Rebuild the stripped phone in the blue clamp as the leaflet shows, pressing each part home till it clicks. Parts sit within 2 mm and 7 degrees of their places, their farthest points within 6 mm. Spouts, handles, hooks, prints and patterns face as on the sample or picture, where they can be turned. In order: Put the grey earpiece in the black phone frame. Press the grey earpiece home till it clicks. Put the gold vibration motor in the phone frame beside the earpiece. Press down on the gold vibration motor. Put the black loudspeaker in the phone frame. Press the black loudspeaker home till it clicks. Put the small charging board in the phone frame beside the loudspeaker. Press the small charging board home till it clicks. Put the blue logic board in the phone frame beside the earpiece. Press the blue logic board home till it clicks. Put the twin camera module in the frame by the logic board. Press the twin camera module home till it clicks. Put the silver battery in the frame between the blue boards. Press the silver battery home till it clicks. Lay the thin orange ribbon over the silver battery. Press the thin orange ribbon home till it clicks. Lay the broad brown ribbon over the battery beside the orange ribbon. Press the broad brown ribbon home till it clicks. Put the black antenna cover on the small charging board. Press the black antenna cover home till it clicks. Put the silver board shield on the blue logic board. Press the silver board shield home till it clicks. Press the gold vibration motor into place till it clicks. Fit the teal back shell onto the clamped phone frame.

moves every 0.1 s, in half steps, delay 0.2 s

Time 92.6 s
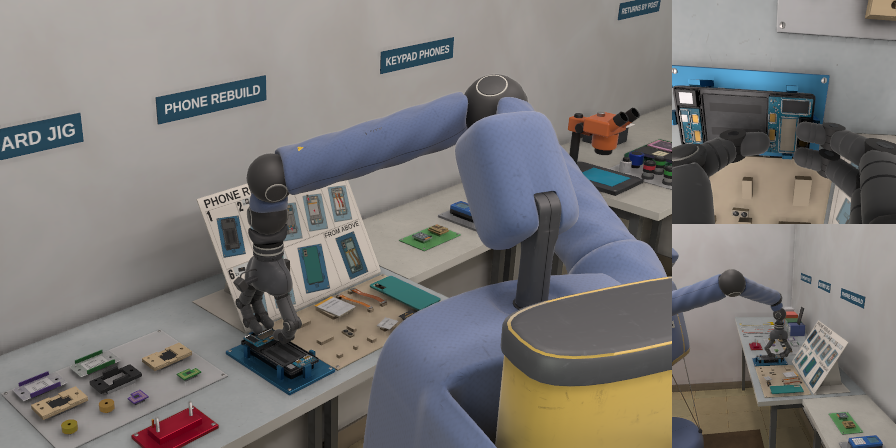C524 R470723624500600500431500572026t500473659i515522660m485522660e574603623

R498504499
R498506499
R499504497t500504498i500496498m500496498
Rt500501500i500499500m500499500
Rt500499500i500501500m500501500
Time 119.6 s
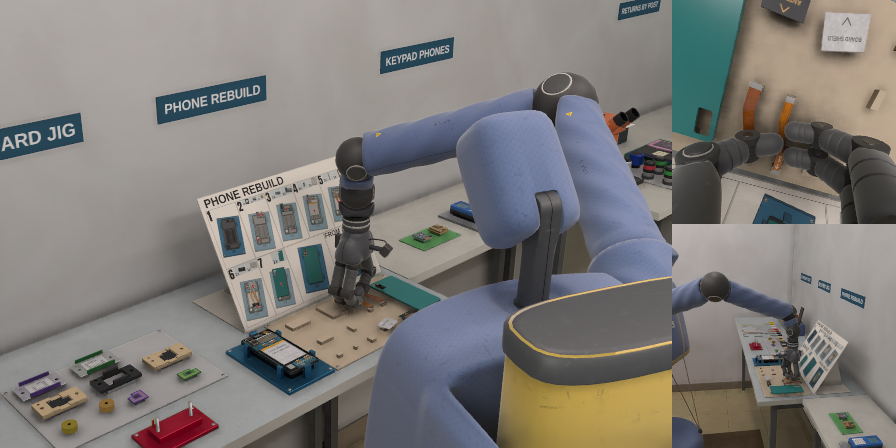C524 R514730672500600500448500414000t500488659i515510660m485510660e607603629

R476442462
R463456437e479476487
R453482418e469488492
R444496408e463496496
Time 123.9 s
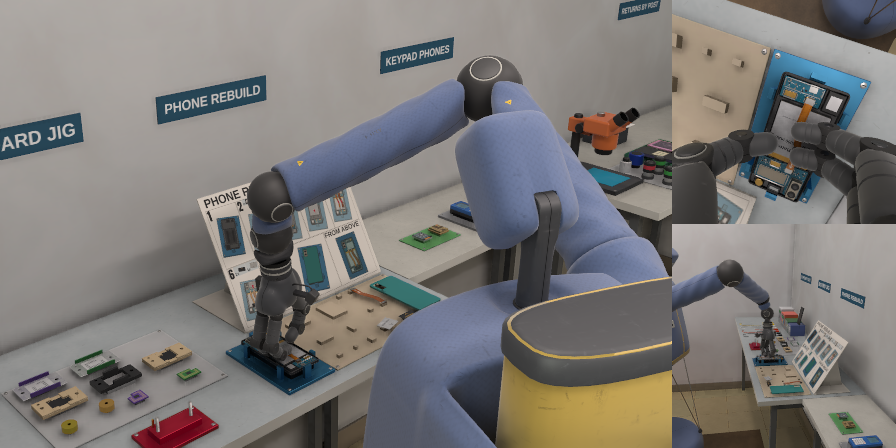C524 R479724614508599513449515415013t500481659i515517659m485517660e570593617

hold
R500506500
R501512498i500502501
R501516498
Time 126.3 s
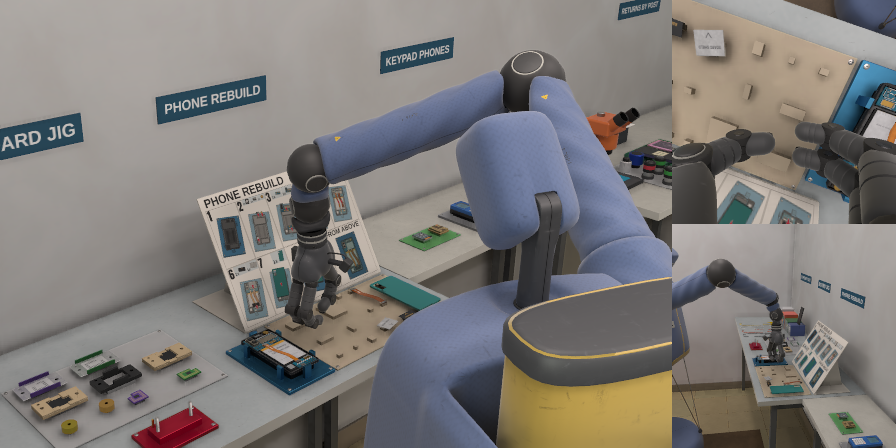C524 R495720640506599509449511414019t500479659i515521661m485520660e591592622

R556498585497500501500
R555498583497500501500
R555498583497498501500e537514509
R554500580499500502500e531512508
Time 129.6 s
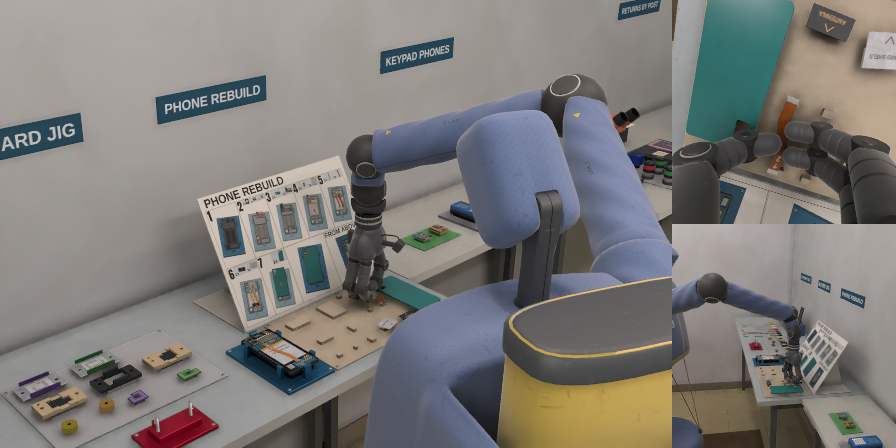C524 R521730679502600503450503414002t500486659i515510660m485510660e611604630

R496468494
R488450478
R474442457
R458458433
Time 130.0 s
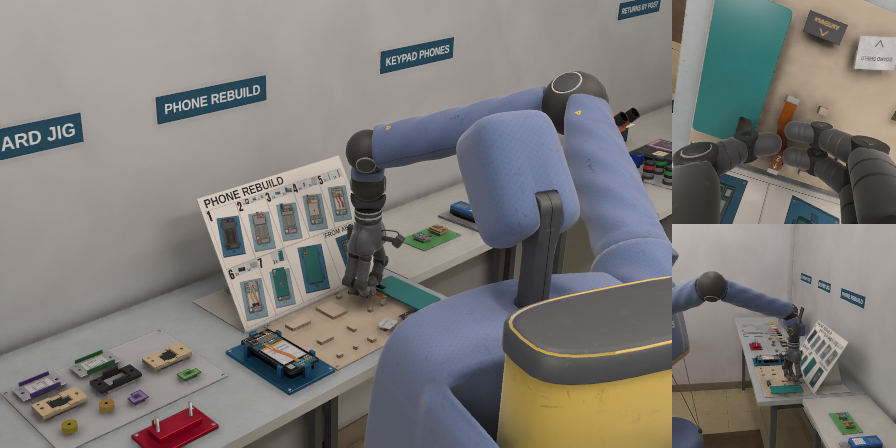C524 R521726679502600503450503414001t500486659i515510660m485510660e612602629

R445484413500498500500e470490494
R441498407e461494495
R441498407500498500500
R443498408498496499500
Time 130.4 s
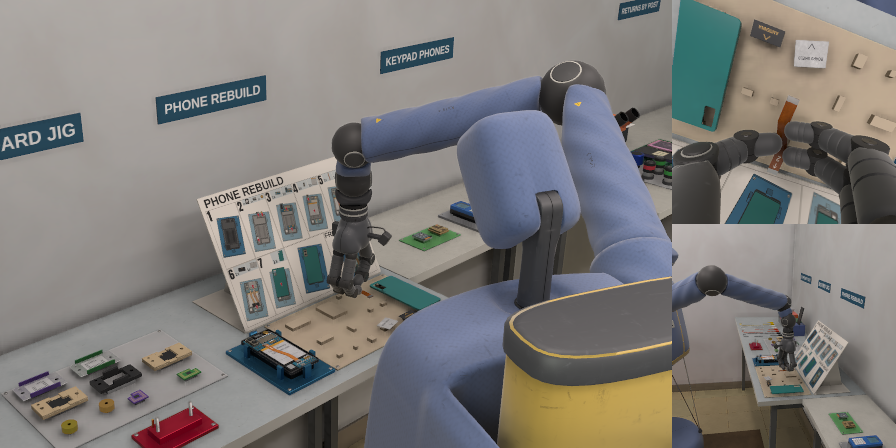C524 R509719661502600504450504413001t500486659i515510660m485510660e607596626

R442498405
R442498405e453500494
R442498405500498500500e449498492
R441496407e447500492
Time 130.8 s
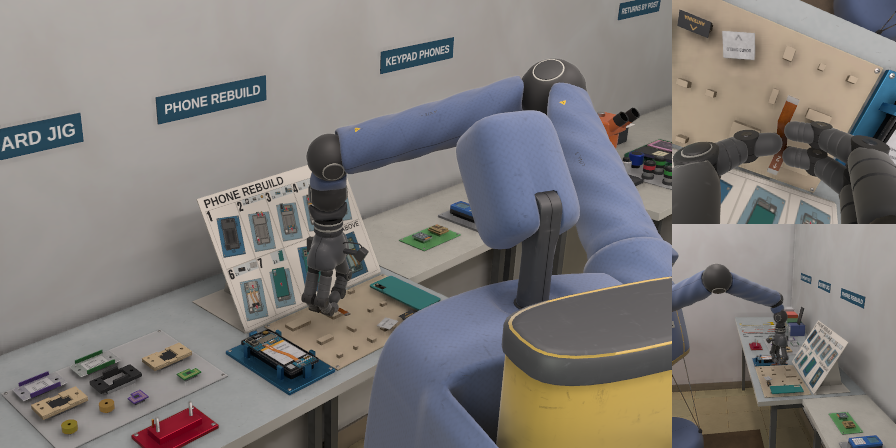C524 R498719643502600503452504413001t500486659i515510660m485509660e600596626

R443498408497498501500e445502491
R446502411497496501500
R452506422
R467514448
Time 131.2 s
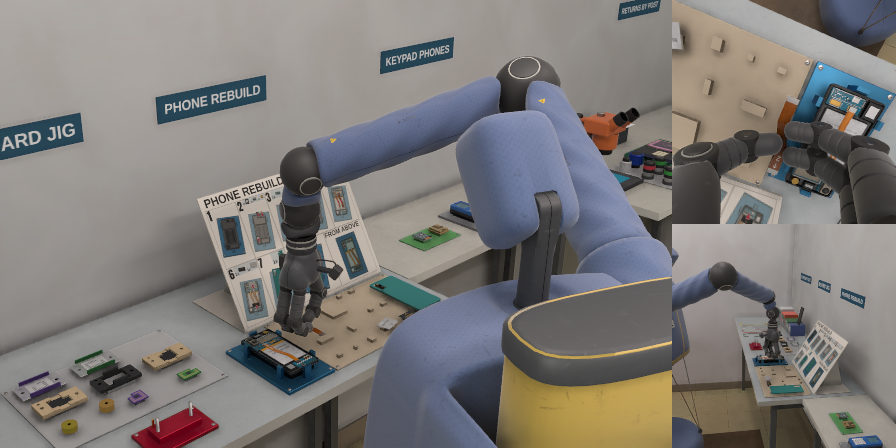C524 R486719623502600503453504412000t500487659i515510660m485509660e588594623

R485520474
R495514491
hold
hold
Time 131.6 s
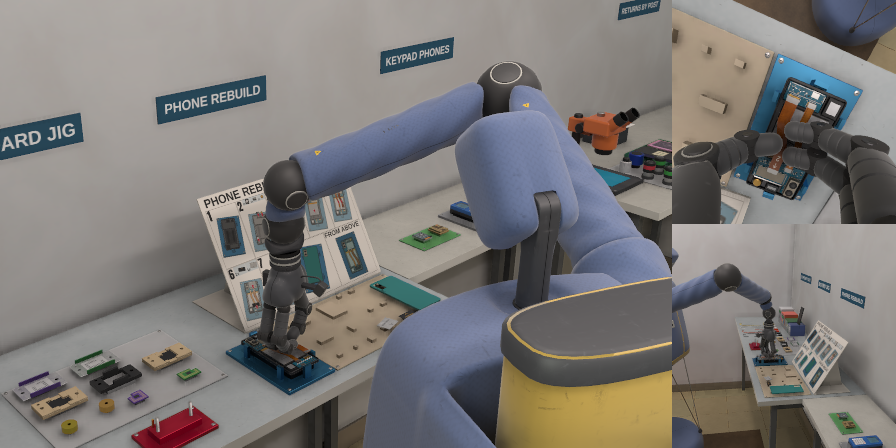C524 R480723613502600503454503411000t500487658i515509660m485509660e580597622

hold
R499500497497498501500
R499502497495498502500
R501506498495500502500
R501506498497500503500i500499499m500499499
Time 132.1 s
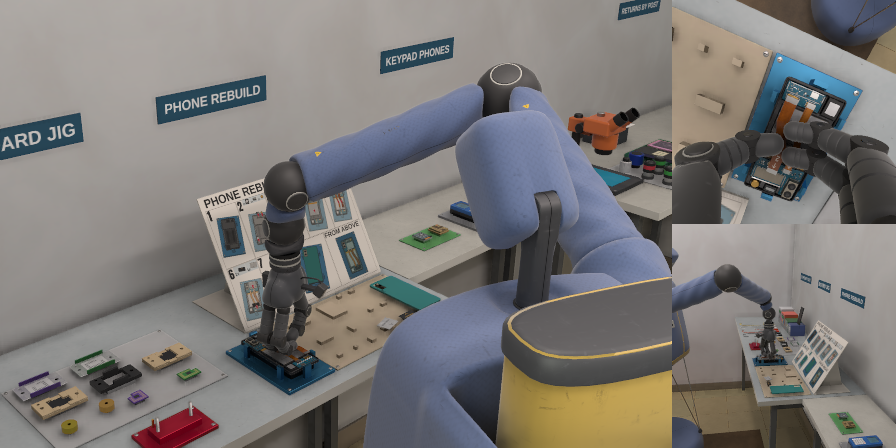C524 R480723613501600502454502411000t500488658i515509660m485509660e580597622

Rt500498500i500502499m500502499
R499500497t500494501i500506500m500507500
Rt500491502i500510500m500510500
Rt500492502i500509501m500510501
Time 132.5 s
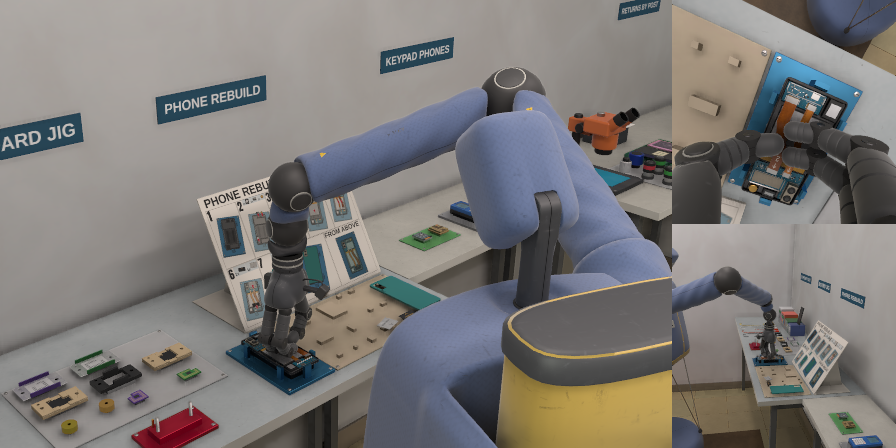C524 R480724613500600499455499411000t500488657i515509660m485509660e582599624

R499498497t500494501i500506500m500506500
Rt500496501m500502500
Rt500499500
hold
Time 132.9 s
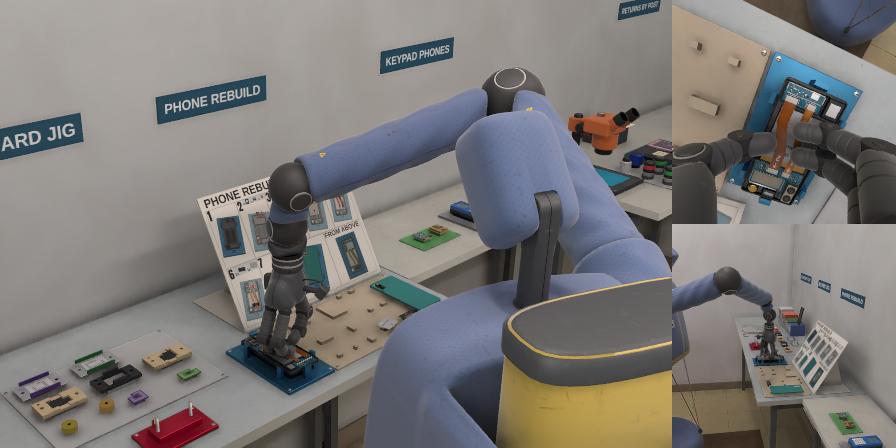C524 R480724613500600499455499411017t500480659i515519660m485519660e582600624

hold
Rt500501500
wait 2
R500492500
R503486503
R507490514
R512498522503500499500
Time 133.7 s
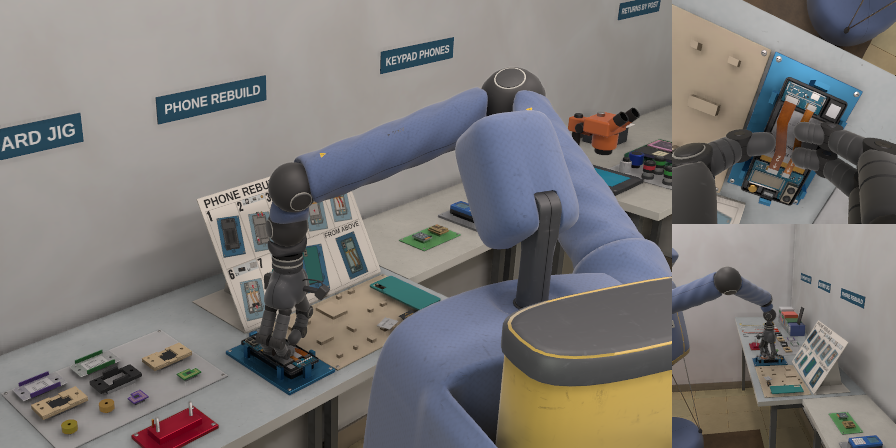C524 R480724613500600499455499411018t500479659i515520660m485519660e582599624

R510504517
R504506506e498500499
R500504500500502500500e496502500
R501500498
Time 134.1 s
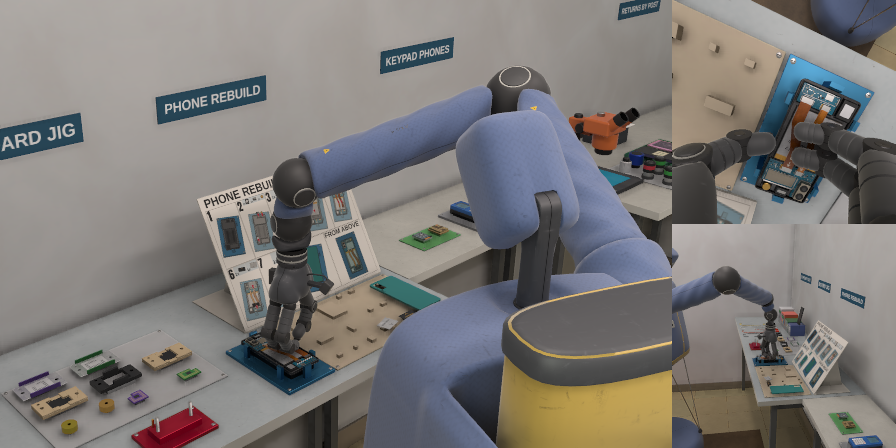C524 R482724617500600500455500411018t500479659i515520660m485519660e584599624

R501500498500502500500
hold
hold
R499500497501502498500i500500501
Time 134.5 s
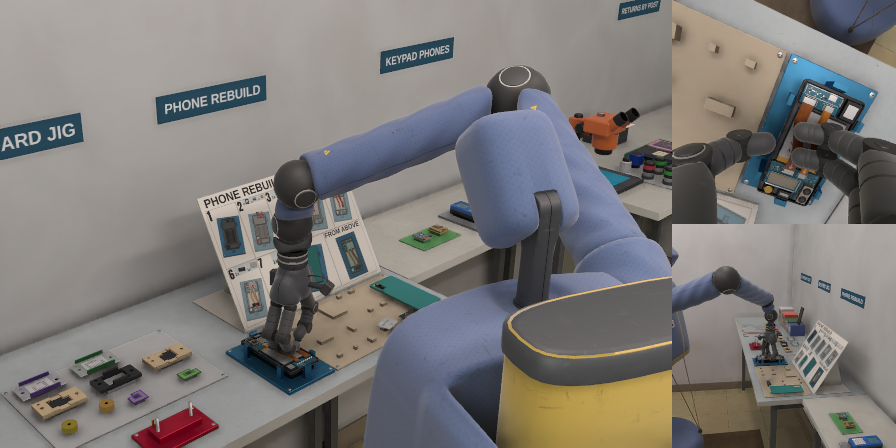C524 R482724617500600500454500411018t500479659i515519660m485519660e584599624

hold
R499504497500502500500
R501510498
R501516498m500501501
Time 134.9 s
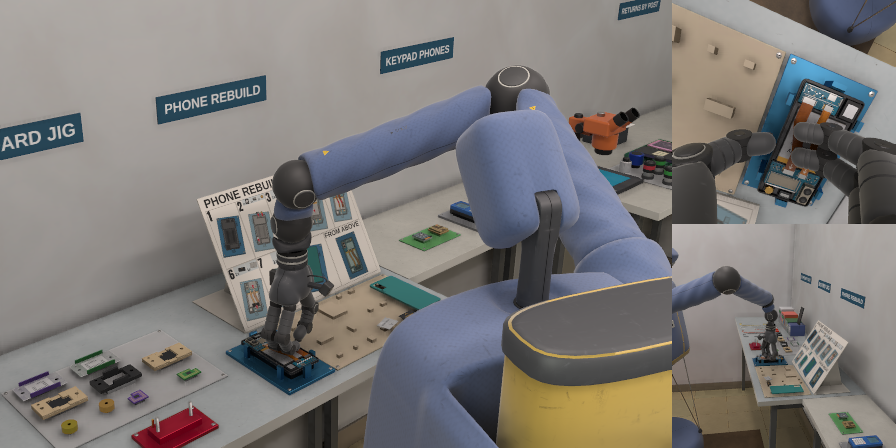C524 R482724617500600500452500412017t500479659i515519660m485519660e584599624

R501520498
R500524500
R502526501i500502504m500502504
Ri500503505m500503505
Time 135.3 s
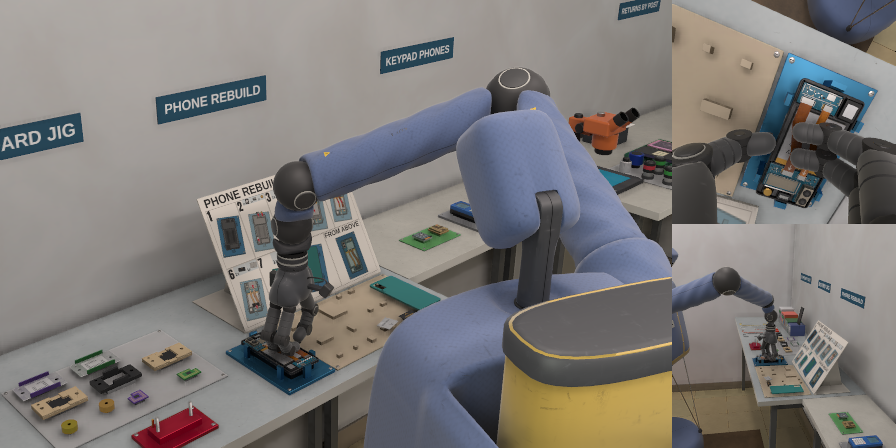C524 R482725617500600499452499412016t500479659i515518658m485518658e584600625

Ri500504506m500504506
Ri500504507
Ri500505507m500505507
Ri500505508m500506508
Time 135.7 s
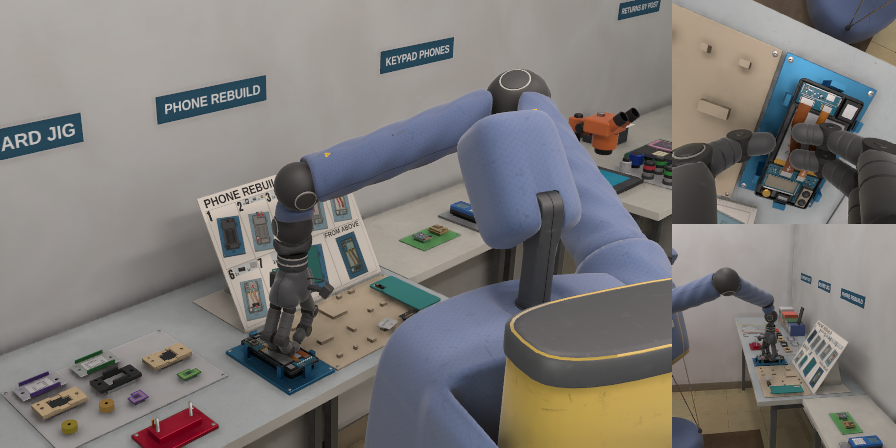C524 R482726617499600498452498412015t500479659i515517657m485517657e584601625

R504512502i500506508
R504498502503502497500i500506508m500506508
R509480504503508497500i500506507m500506507
R518464509503516497500t500497500i500509505m500509505
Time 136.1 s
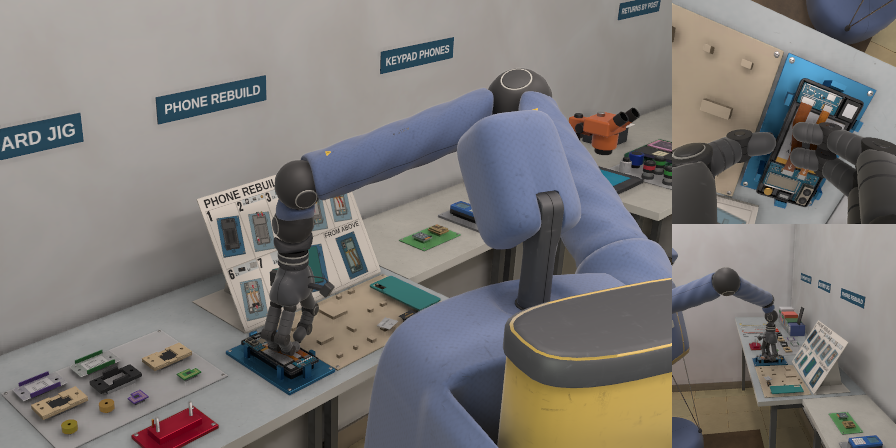C524 R482725617499600498452498412017t500480659i515519660m485519660e585600625

R529466514503526499500i500505500m500505500e530484499
R536482519502532501500t500497500i500500496m500500496
R538494524500536500500i500497495m500497495
R537498526500536500500i500497496m500497496
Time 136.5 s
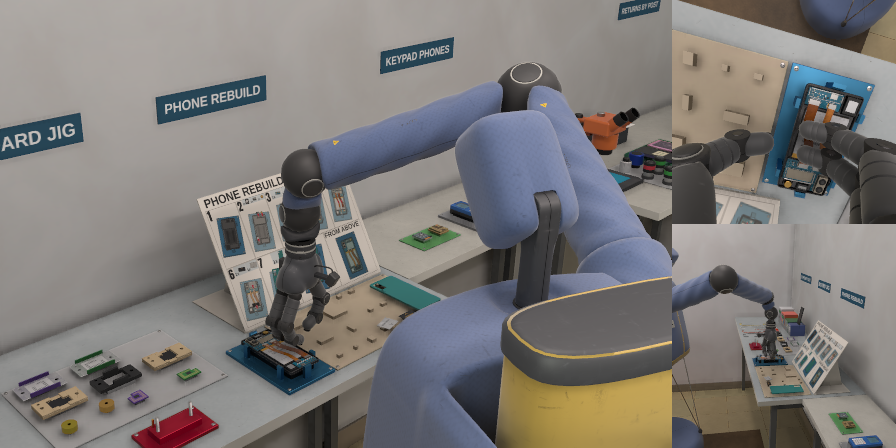C524 R487719620500600500439500420026t500477659i515526665m485526665e589597625

R539498527501536498500
R540498525501536498500
R538498522500536500500e540510508
R540498523500536500500
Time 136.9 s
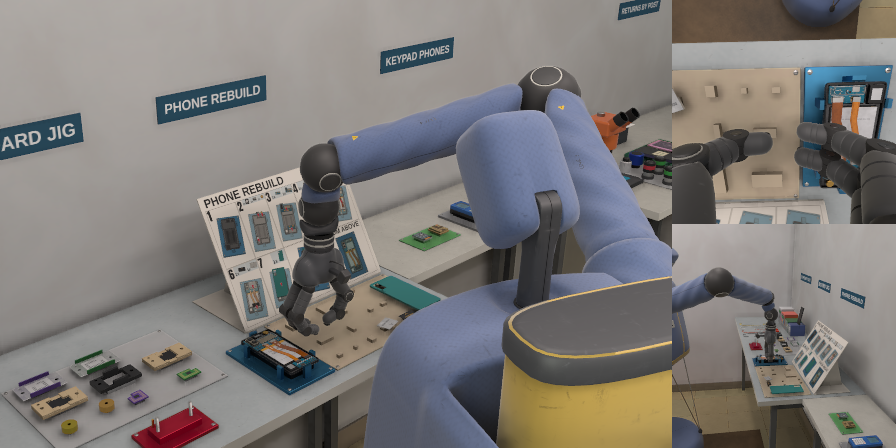C524 R497719627500600500418500443024t500476659i515523660m485523660e601600628

R540498525501536498500
R538498524501536498500e532494500
R538498524500536500500e531480493
R538496524500536500500e534488496
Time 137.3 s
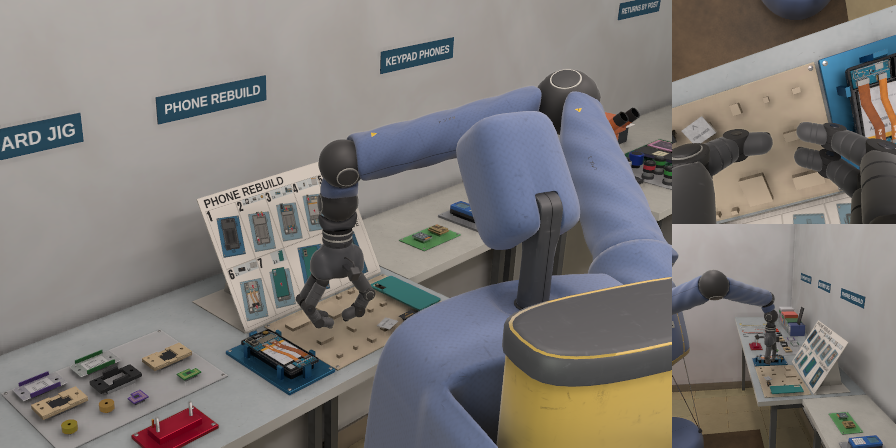C524 R506720633500600500405500468024t500476659i515523660m485523660e609600628

R540498525500536500500e538504502
R540500525500536500500
R540498525500536500500
R538496524501536498500
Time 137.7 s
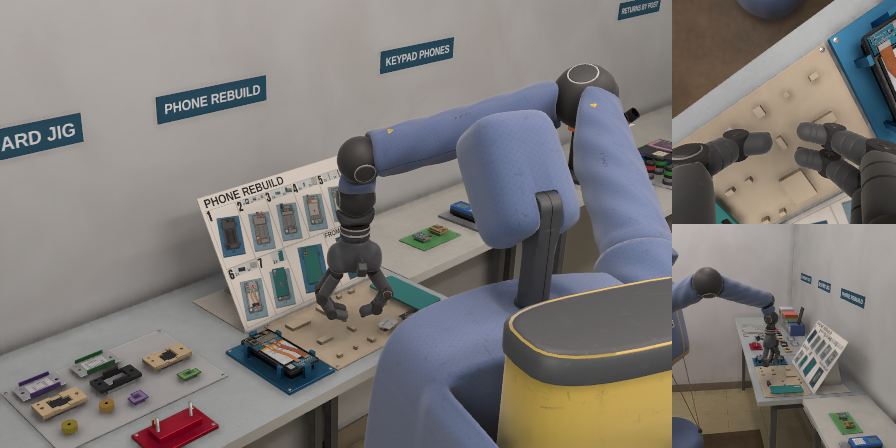C524 R513719638500600500400500492024t500476659i515523660m485523660e616598628

R538498524501536498500
R538498524501538498500
R540498525502536501500e539510501
R540496525502536501500e538506498
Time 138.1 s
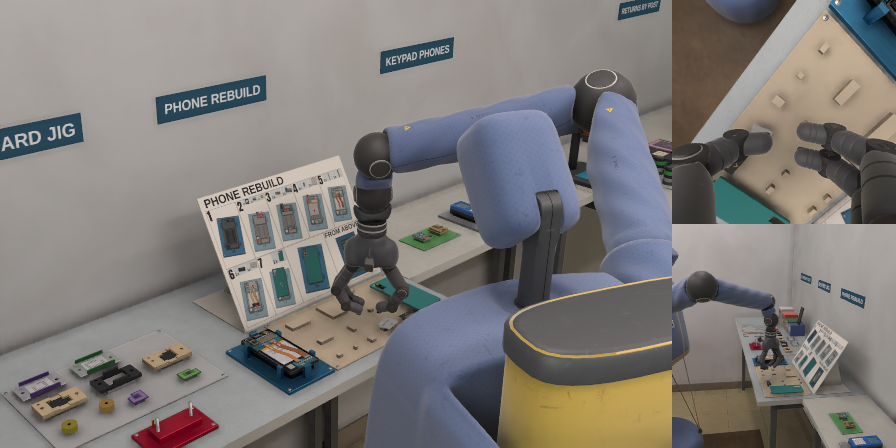C524 R522719644500600499402500520024t500476659i515523660m485523660e624601629

R540496525500536500500e531494493
R538498524500536500500e522484489
R538498524501536498500e526492493
R538500524500536500500e533510498
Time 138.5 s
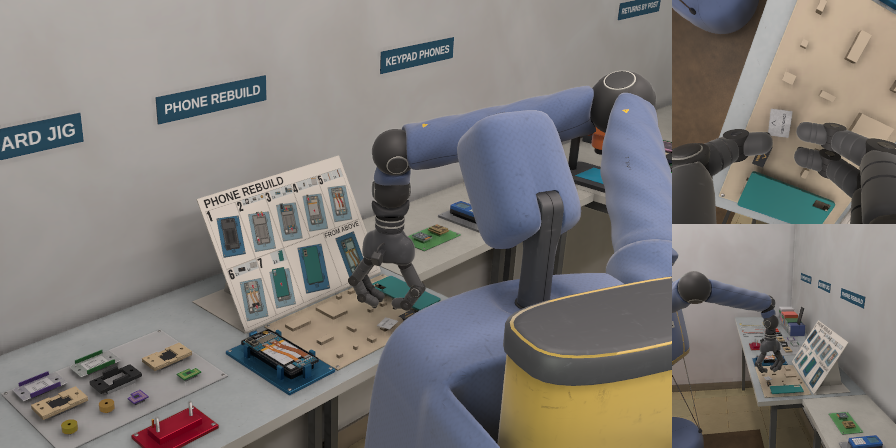C524 R531719650500600500411500546024t500476659i515523660m485523660e632601628

R538514524500534500500
R533528520500530500500
R521532511501520498500
R507528503503508499500
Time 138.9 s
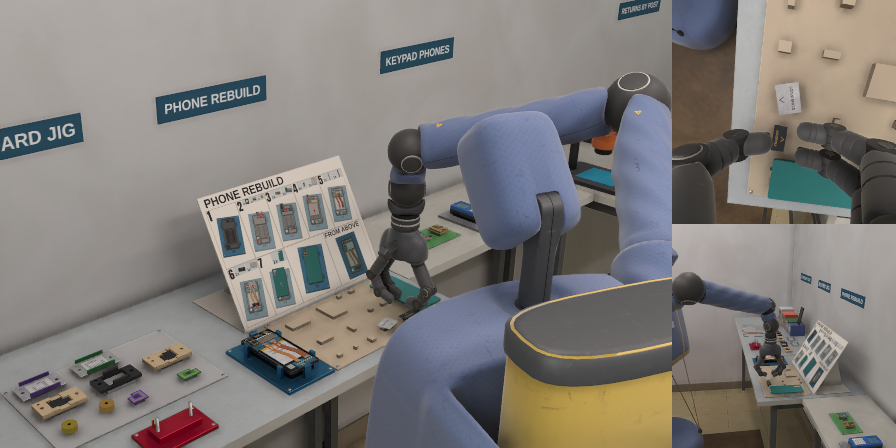C524 R540722656500600499426500568024t500476659i515523660m485523660e639602627

R501514498
hold
R499496497500500500500
hold
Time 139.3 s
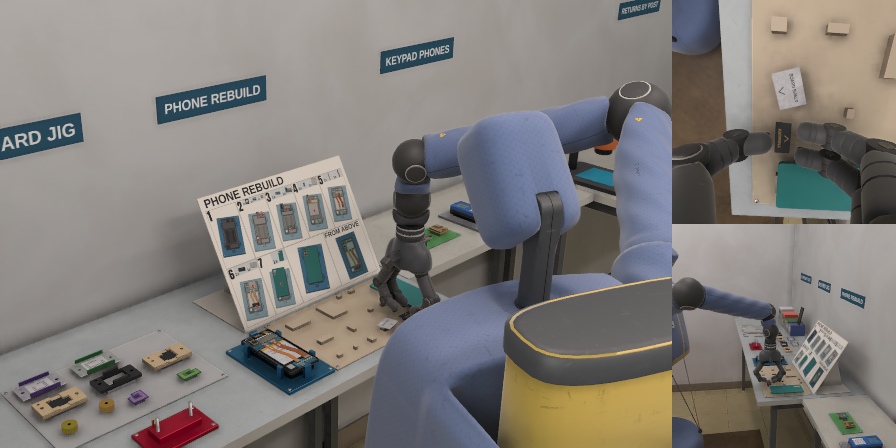C524 R542727657500600500431500572024t500476659i515523660m485523660e641606628

hold
R499502497
R499506497
R499508497
R498508499
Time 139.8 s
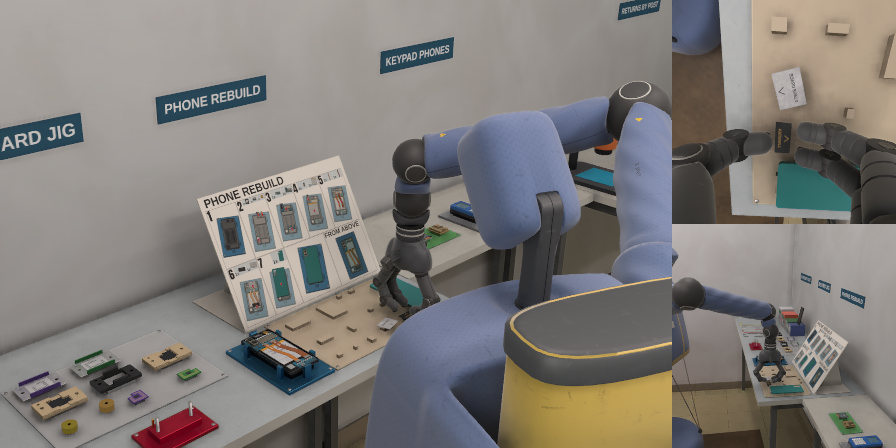C524 R542728657500600500431500573024t500476659i515523660m485523660e641607628

hold
hold
Rt500503500i500496500m500496500
Rt500504500i500495500m500495500
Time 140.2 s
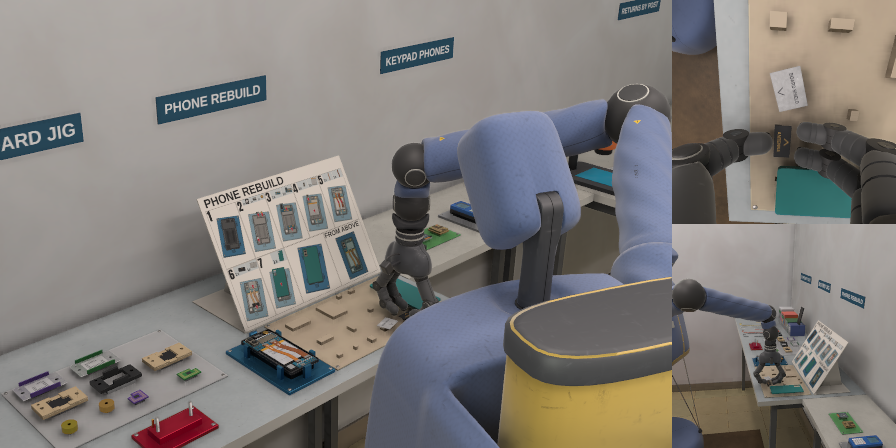C524 R542730657500600500431500573024t500476659i515523660m485523660e641608629

Ri500495500m500495500
Rt500504500i500495500m500495500
Rt500503500i500495500m500495500
Rt500504500
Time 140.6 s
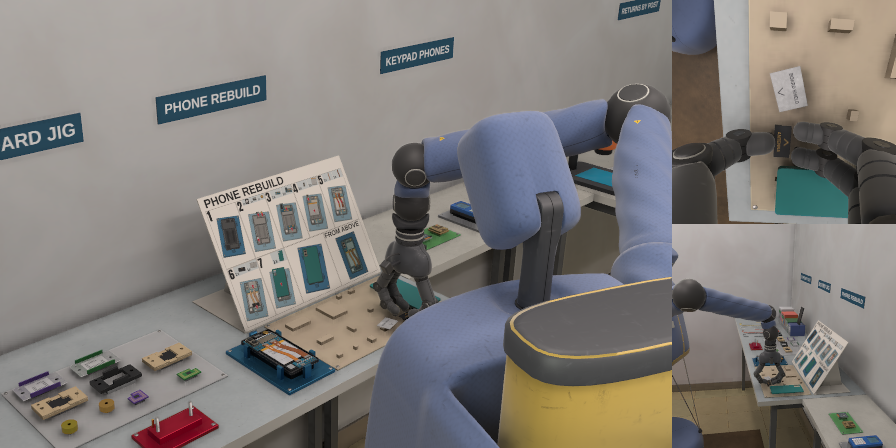C524 R542729657500600500431500572017t500479659i515519660m485519660e641608629

Rt500504500
Rt500501498i500499499m500499499
Rt500502497i500497498m500497498
hold
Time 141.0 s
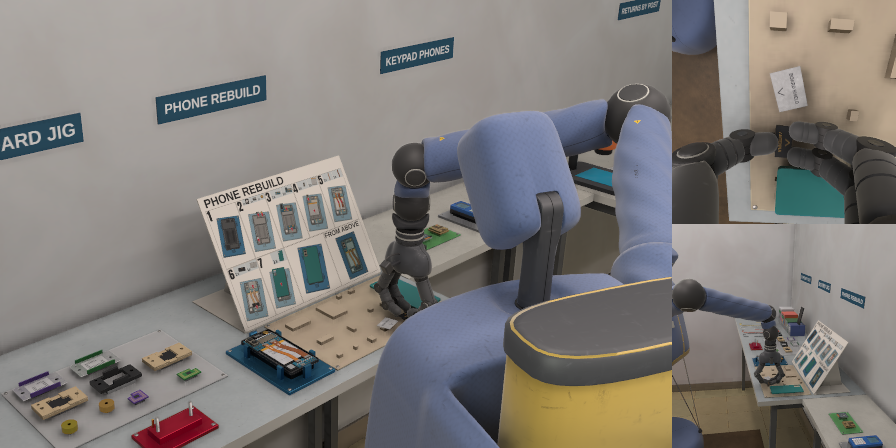C524 R542729657500600500431500572010t500482660i515515661m485515661e641608629

Ri500498499m500498499
hold
hold
R499484497t500502499
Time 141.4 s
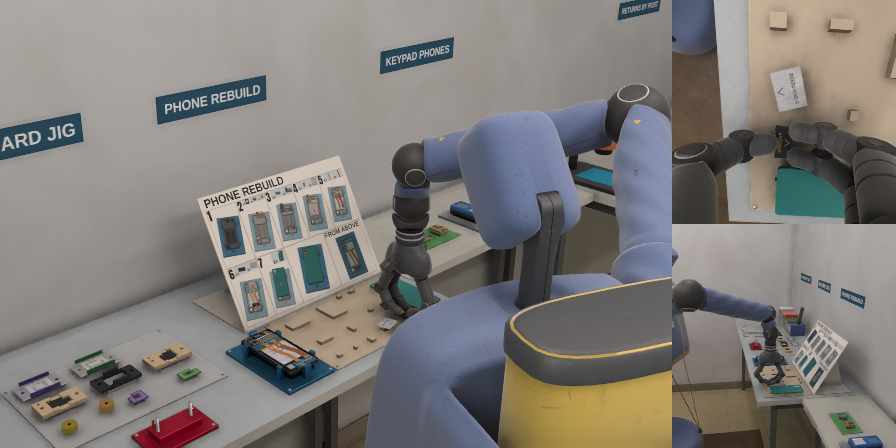C524 R542730657500600500431500572010t500482658i515514660m485514660e641608629

R498468495e500484494
R484452481e492474493
R465444464e479472494
R445462445e460480499
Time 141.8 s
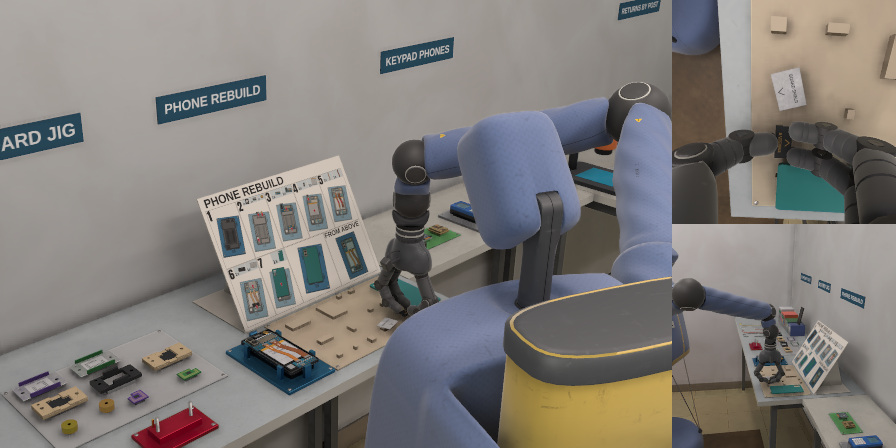C524 R541727657500600500431500572010t500482658i515514660m485514660e641606628

R429484430e444492505
R423496423e436498509
R425498424e435498506
R423498423e433500505
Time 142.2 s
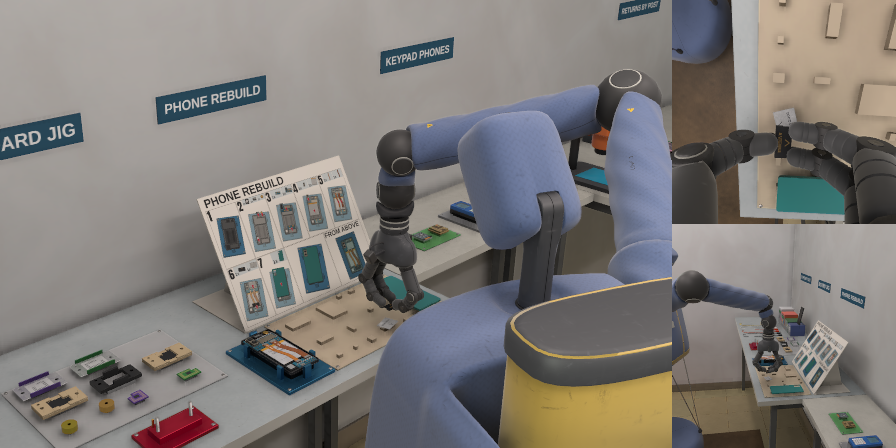C524 R530719646500600500431500572010t500482658i515514660m485514660e632600627

R423498423e429502504
R424498422e428502503
R424498422e425504500
R421498423e421506498
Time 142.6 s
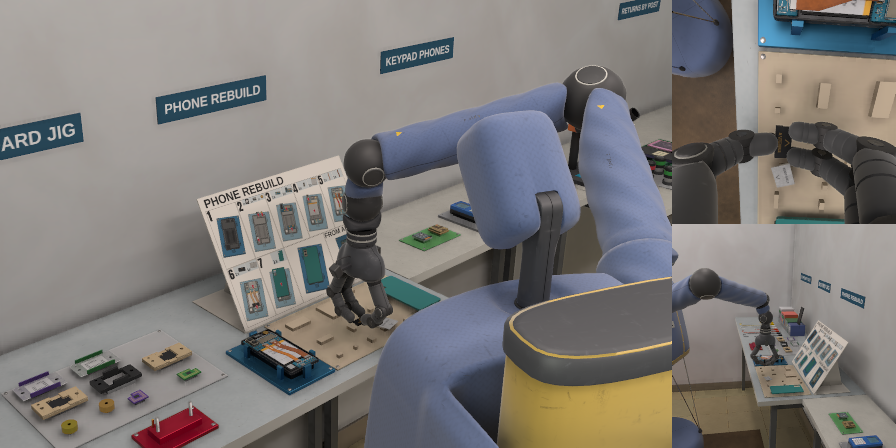C524 R511719627500600500431500573010t500482658i515514660m485514660e612599628

R423500423e422502494
R428500428e425504493
R438506436e433510494
R459514457e455516499
